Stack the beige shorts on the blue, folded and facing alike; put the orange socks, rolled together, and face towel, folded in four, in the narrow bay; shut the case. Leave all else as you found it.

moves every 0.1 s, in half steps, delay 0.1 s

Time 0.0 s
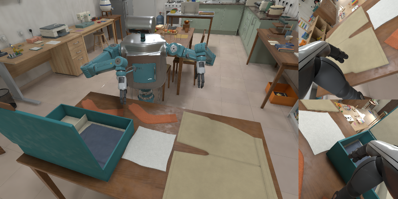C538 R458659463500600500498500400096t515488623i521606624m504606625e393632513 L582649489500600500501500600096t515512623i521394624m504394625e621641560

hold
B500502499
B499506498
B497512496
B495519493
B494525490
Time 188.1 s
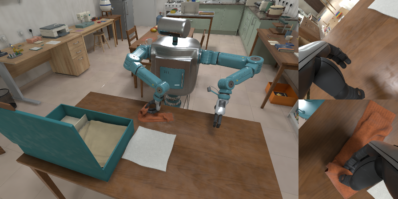C538 R494686465420555525552584484005t516538624i521557625m504558625e470615501 L595677421500600500534500594064t515493624i521414625m504414626e664619484

R516512491497494494500t501514495i499491497
R515510492497496494500
hold
hold
hold
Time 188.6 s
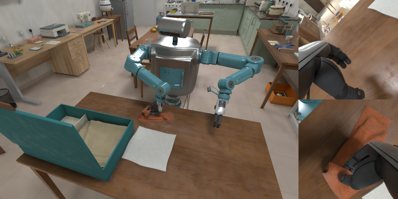C538 R497689464422559521557581484005t516538624i520557625m504557624e471617500 L595677421500600500534500594064t515493624i521414625m504414626e664619484

R500500500
hold
R497496503501500501500
R491488505503502503500
R485484508501502504500
R482486510501502504500
R477492513501504504500
R471498516503506506500
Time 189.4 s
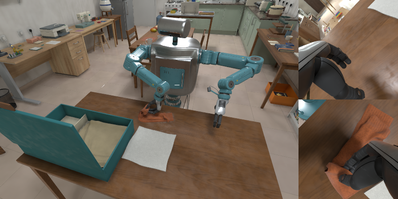C538 R494686465421557523554582484005t516538624i520557625m504557624e470615501 L595677421500600500534500594064t515493624i521414625m504414626e664619484

R470504514503506506500e484492506
R473506511501508504500
R483508508500506500500m500496499
R494510503499502493500
R504512499498498489500
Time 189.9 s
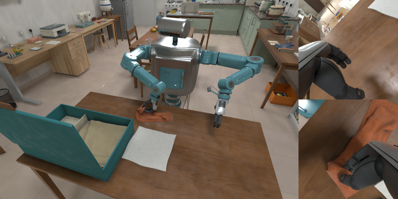C538 R488687469420554528551584482005t516538624i520557625m504557624e465614503 L595677421500600500534500594064t515493624i521414625m504414626e664619484

R509512495496498487500
R510512493494498484500
R509510495492496480500
R507508496493496477500
R506508495493498474500
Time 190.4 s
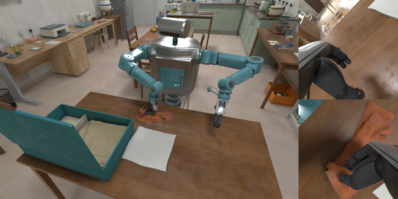C538 R490690468428565524562576480005t516538624i520557625m504557625e460616504 L595677421500600500534500594064t515493624i521414625m504414626e664619484

R506508495493498474500
R507508496494496476500
R506506497494498481500
hold
hold
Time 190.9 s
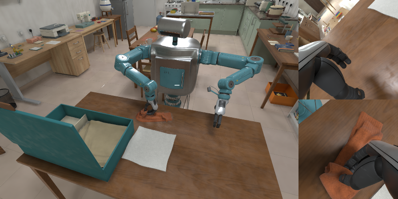C538 R492693466443580517577560477004t516538624i520558625m504558625e452619509 L595677421500600500534500594064t515493624i521414625m504414626e664619484

hold
hold
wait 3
R501500499499498493500t501511496i500492497
R501498499498498486500m500496498
R503500500495498483500t500507498i500494498m500498499
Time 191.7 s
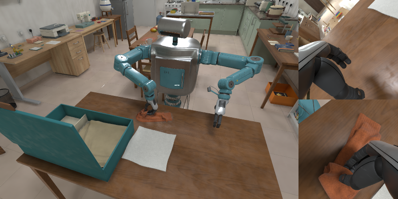C538 R492693466446582516579557477004t516538624i521558625m504558625e451620509 L595677421500600500534500594064t515493624i521414625m504414626e664619484

R507500499495498483500t499500500i500499500m500501500e481502515
R508500500495498483500t499494501i500504500m500504500
R509500498495498483500i500502500m500502500
R509502498495500483500t500491500i500506500m500506500
R510498496495500483500t500495500i500502500m500502500
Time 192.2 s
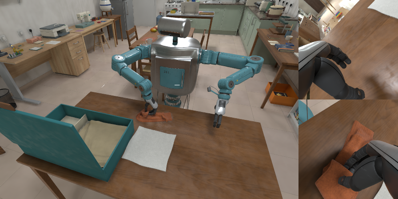C538 R495693465459590511587543476013t515533624i521561625m504561625e446621513 L595677421500600500534500594064t515493624i521414625m504414626e664619484

R511498498497498481500t500493500i500506500m500506500
R514498498495496480500t500499500i500502500m500502500
R514500498494496478500t500494500i500507500m500507500
R516500497494498478500t500499500i500502500m500502500
R517500495495498477500t500494500i500507500m500506500
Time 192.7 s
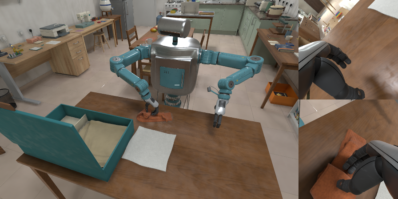C538 R499693464475597506594525477028t515525624i521568625m504568625e442626516 L595677421500600500534500594064t515493624i521414625m504414626e664619484

R519498497495496477500t500498500i500502500m500502500
R517498498494496478500t500493500i500507500m500507500
R516500497495498480500t500498500i500501500m500501500
R516500497497498479500t500494500i500506500m500506500
R516500497495496477500t500498500i500501500m500501500
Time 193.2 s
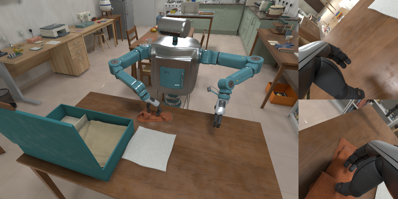C538 R504693463494600502597506478039t515520624i521574626m504574625e439632520 L595677421500600500534500594064t515493624i521414625m504414626e664619484

R516500497495496477500t500494500i500506500m500506500e492522512
R514498498495498480500
R510498499496498487500
hold
hold
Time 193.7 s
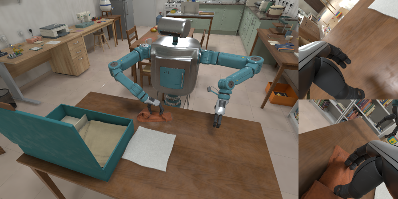C538 R508692463510599498598489481052t515514624i521580626m504580626e438637522 L595677421500600500534500594064t515493624i521414625m504414626e664619484

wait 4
R506490500501500499500t501499500i500501500m501501500
R510480499t501498500
R510474499500502497500i500502500m500502500
R507474499t500498500i500502500m500502500
R501474499500500497500
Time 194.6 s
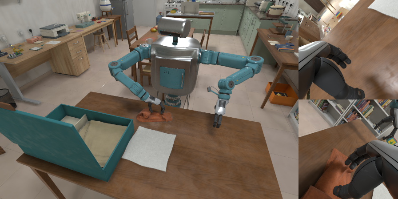C538 R510689462512599498597488480054t515512624i521581626m504581626e438636522 L595677421500600500534500594064t515493624i521414625m504414626e664619484

R499472499499500496500t500498500i500502500m500502500
R489468502499502493500t500497500i500503500m500503500
R476464506499502490500
R460462509498502489500t500495500i500504500m500504500
R448464512498502489500t500497500i500502500m500502500e467492538
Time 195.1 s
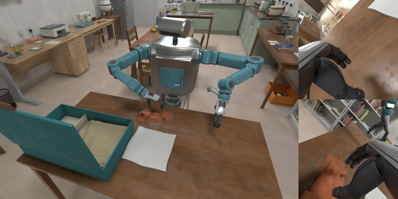C538 R508681463517599497596483479061t515509624i521585626m504585625e435634524 L595677421500600500534500594064t515493624i521414625m504414626e664619484

R440470514499502490500t500495500i500505500m500505500e468494542
R437480514499500490500t500497500i500503500m500503500e471500542
R438490515499502490500t500494500i500506500m500506500
R440500514498502491500t500497500i500503500m500503500
R440502514498502491500t500494500i500505500m500505500
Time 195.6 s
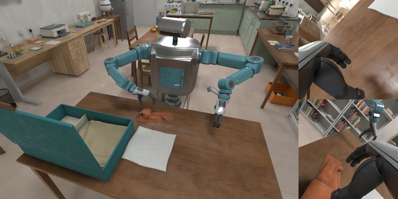C538 R493674466526596495594473478073t515503625i521591626m504591626e427634535 L595677421500600500534500594064t515493624i521414625m504414626e664619484

R437506514499502493500t500497500
R436510515499502493500t500495500i500505500m500506500
R434516514499502493500m500503500
R431524516499502493500t500495500i500505500m500505500e489508532
R433526515499502493500e492506526
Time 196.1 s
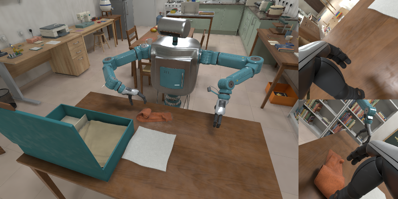C538 R477676470533594492591466477087t515496625i521598626m504598626e423637545 L595677421500600500534500594064t515493624i521414625m504414626e664619484

R457518509500502494500
hold
R500502500500500500500
hold
R500500500
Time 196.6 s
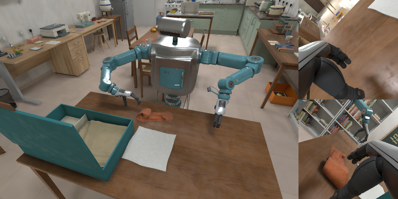C538 R468679472537593491590462476094t515493624i521601626m504601626e422639549 L595677421500600500534500594064t515493624i521414625m504414626e664619484

Rt505503501i500502499m500501500
Rt534523500i501514494m500509499
Rt556552487i503525487m500520497
Rt551576467i505536476m500542484
Rt515584453i504526480m500538482
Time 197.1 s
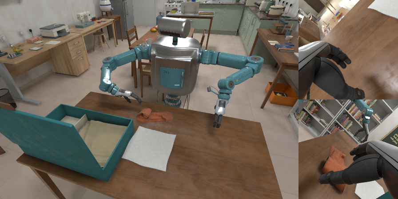C538 R468680473536593491590463476078t562526620i523620617m504616624e422639549 L595677421500600500534500594064t515493624i521414625m504414626e664619484

Rt488563461m500528481
Rt480535478
Rt487512493i501504495
Rt491504500m501502498
R503510500499500499500t495502500
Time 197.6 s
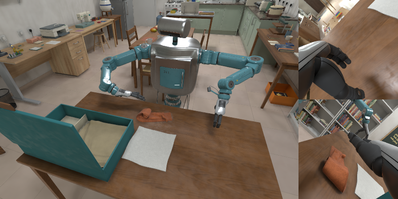C538 R468679472536593491590463476030t559602574i527642598m504653603e422639549 L595677421500600500534500594064t515493624i521414625m504414626e664619484

R507528496499500496500i500501499
R512540495498500491500
R514546495498502491500
R513546494498502491500
R513544494496502490500
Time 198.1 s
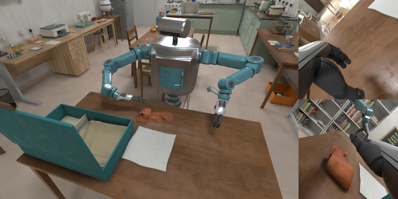C538 R470688471541590489587457476030t556604574i527644596m505653602e423643548 L595677421500600500534500594064t515493624i521414625m504414626e664619484

R513544494496500490500
R513546496498500491500e512524492
R511536498497502494500
R506518497
R501504499499500499500
